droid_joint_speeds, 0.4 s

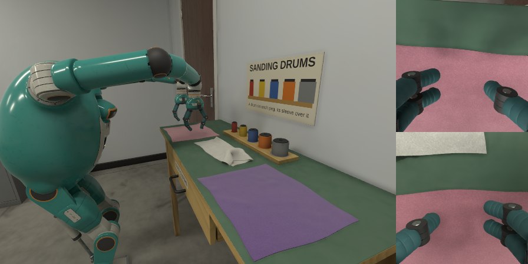R joints 109 41 -91 74 -76 79 54, 560 -87 922, -1 -1 -100, -100 0 1, 46, tips 0 -32 145, 12 31 147, -12 31 146. L joints 102 51 -83 80 -82 82 50, 559 158 923, -1 -1 -100, 100 0 -1, 46, tips 0 32 145, 12 -31 146, -12 -31 146. Torso joints 452. Base. Camera 276 -953 1160, 31 91 -28, 94 -33 -5

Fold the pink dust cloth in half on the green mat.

[-0.07, -0.03, -0.02, -0.02, -0.05, -0.07, 0.00, 0.59, 0.000, -0.002, 0.000, 0.000, 0.002, 0.000, 0.000, 0.003, 0.000, -0.07, -0.03, -0.02, -0.02, -0.05, -0.07, -0.01, 0.59, 0.000, 0.002, 0.000, 0.000, -0.002, 0.000, 0.000, -0.004, 0.001, 0.000, 0.000, 0.000, 0.000]
